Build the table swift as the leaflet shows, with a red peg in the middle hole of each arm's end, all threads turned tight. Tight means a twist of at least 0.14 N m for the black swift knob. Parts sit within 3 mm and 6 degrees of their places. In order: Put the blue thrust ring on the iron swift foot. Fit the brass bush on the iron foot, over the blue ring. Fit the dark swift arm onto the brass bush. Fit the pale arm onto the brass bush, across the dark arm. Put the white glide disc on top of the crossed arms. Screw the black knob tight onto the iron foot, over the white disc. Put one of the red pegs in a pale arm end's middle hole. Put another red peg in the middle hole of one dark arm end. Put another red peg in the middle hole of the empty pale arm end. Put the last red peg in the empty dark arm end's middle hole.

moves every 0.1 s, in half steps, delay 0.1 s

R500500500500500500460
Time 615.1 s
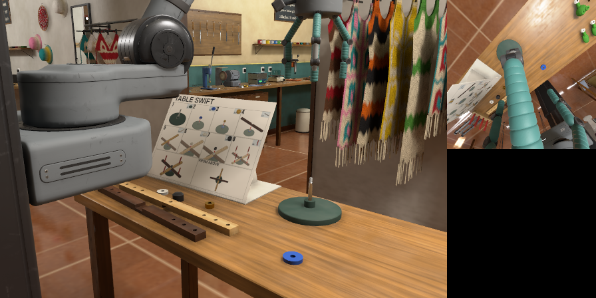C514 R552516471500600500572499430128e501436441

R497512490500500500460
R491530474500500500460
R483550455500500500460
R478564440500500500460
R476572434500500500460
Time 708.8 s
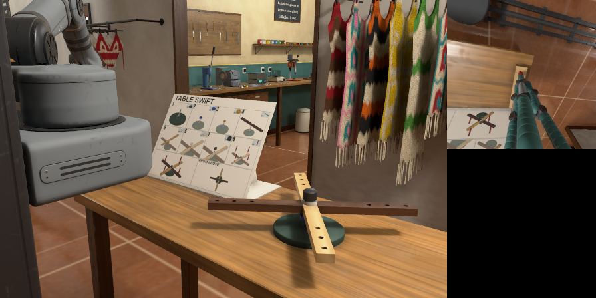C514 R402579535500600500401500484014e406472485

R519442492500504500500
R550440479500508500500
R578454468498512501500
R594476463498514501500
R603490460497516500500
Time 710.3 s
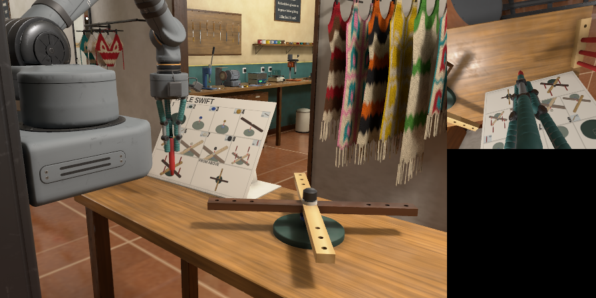C514 R473562506500600500403500522014e447451468

R600492463499516498500
R602494463500516500500
R605494469500516500500
R607494475500516500500
R608492482499514498500
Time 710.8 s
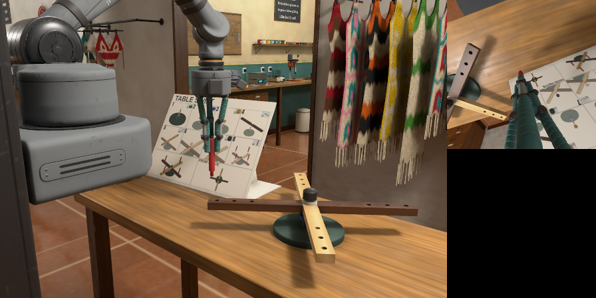C514 R498560497500600500406499535014e465452465

R609492489499514498500
R608494495502516499500
R609494499502516499500
R609492505502516499500
R609492508502514499500
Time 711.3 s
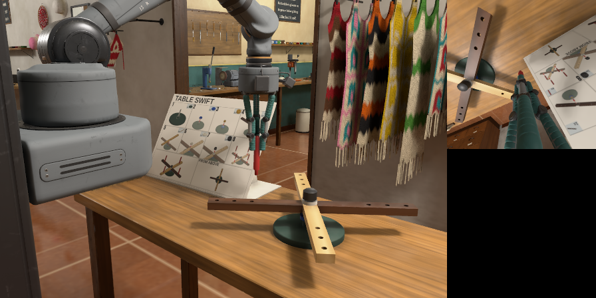C514 R528558495500600499413500549014e487459466

R607494509502514499500
R592502506502514499500
R566514504502510499500
R537516503
R513508502
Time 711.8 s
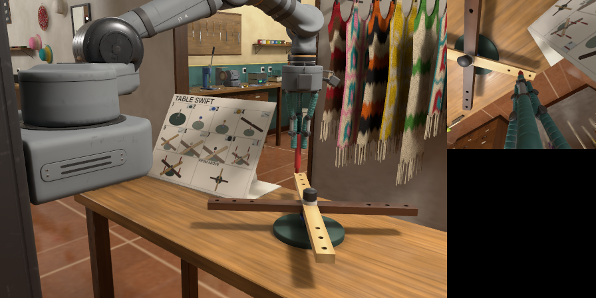C514 R552560497499600500419500558014e504468468

hold
hold
hold
R503510500
R503518500
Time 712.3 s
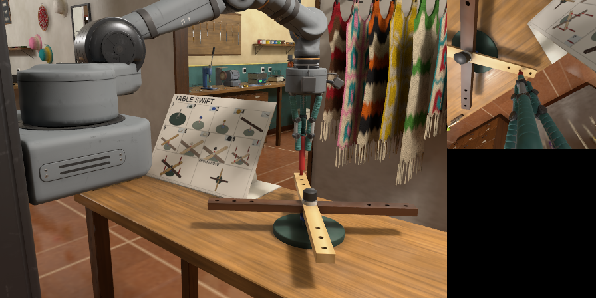C514 R552560497500600500419500558014e504469468

R501520502497502500500
R501518504494502500500
R499522508490500501500
R501526510487500500500
R502526509488500502500
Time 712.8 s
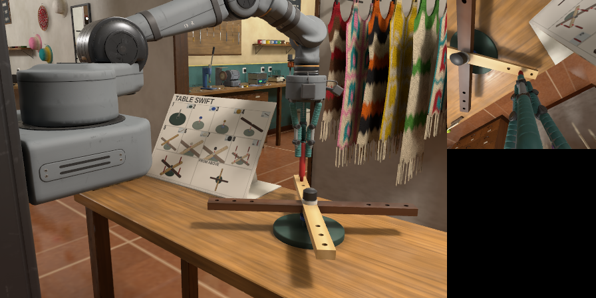C514 R553566498500600494419503559014e507475472

R501524507491500502500
R500520503494500500500
R500520503497500500500
hold
hold
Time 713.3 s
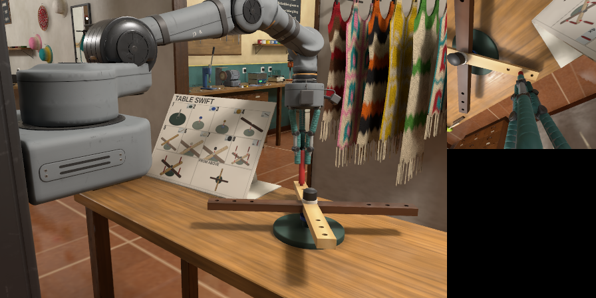C514 R553570499499599487419507558014e509480475

R500506500
hold
hold
R500510500
R500516500
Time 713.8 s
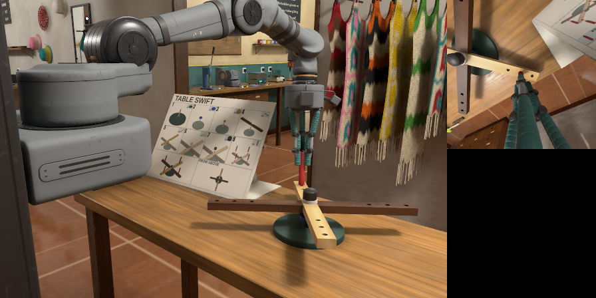C514 R553571499499599487419507558014e509480475

R500520500
R500520500
hold
hold
hold
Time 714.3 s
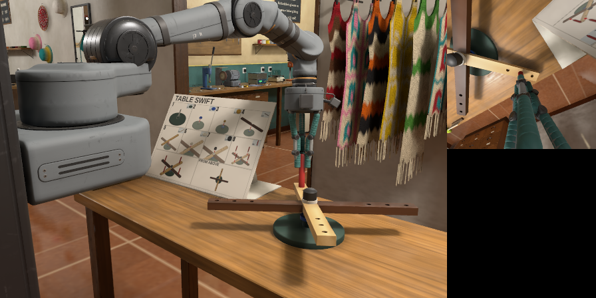C514 R553572499499599487419507558014e509481475

R499504498503500500500
R500492497506498500500
R499484496511498501500
R499480493516500500500
R498478491514500498500
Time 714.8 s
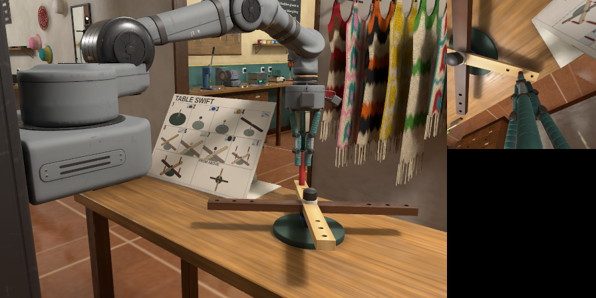C514 R553570498499600493419504558014e507476471

R498480494512500498500
R499490496
hold
hold
R500500500
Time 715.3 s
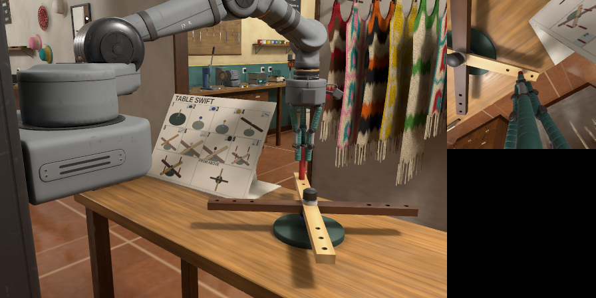C514 R553567497500600500419500558014e505472468

R500498500500500500524
hold
hold
hold
hold
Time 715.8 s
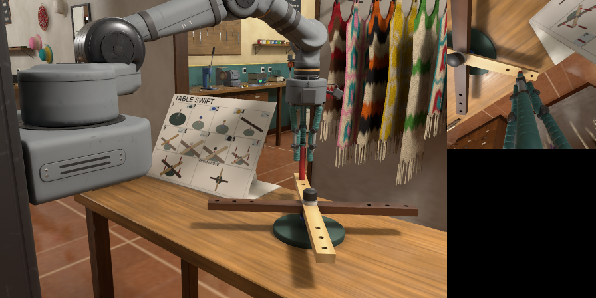C514 R553566497500600500419500558031e505472468

hold
R500496500e497504500
R500472500e496492498
R496446501
R483424501500498500500
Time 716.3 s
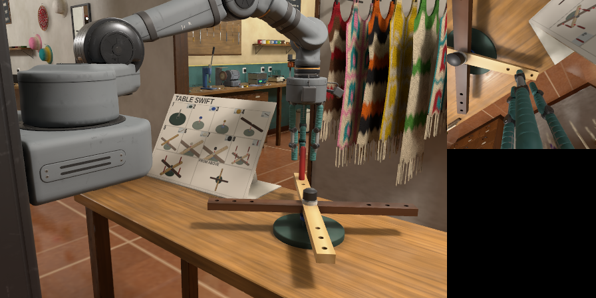C514 R553560497500600500419500558038e504469468

R461420504500496500500
R430448510500492500500
R402484514498488501500
R389504520498488501500
R390508522498488501500
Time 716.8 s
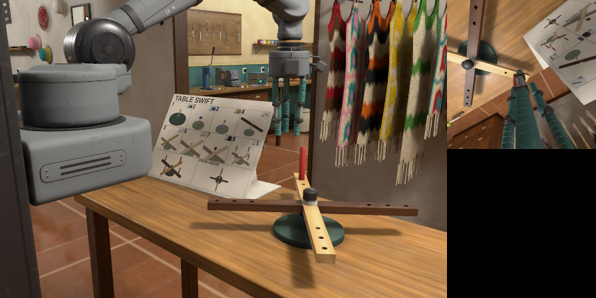C514 R536549500501600501415500552038e486457467

R393508519498488501500
R393506522498486501500
R393506525498486501500
R391508529498488501500
R394508529498488501500
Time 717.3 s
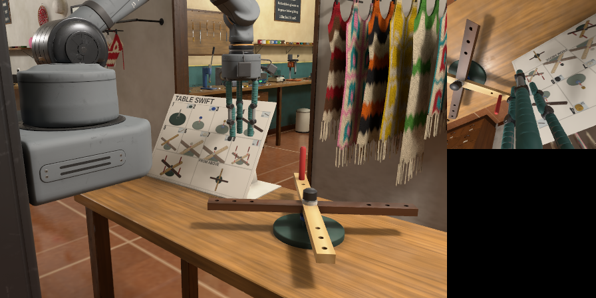C514 R506551506500600500409500542038e466452469

R395506531500486500500
R395506534500486500500
R395506537498488501500e434504511
R396508538498488501500
R399508538501488502500
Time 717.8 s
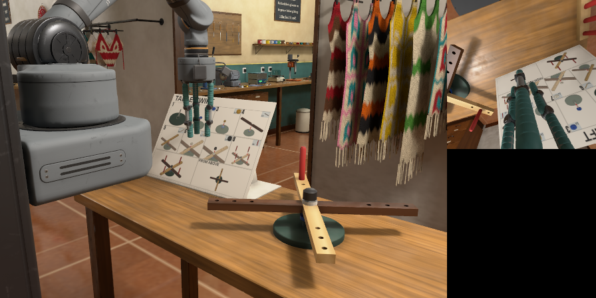C514 R477553516500600500405501531038e448451472

R397506540501486502500
R397506540500486500500
R399506541500488500500
R397508542501488502500
R399506541501486502500
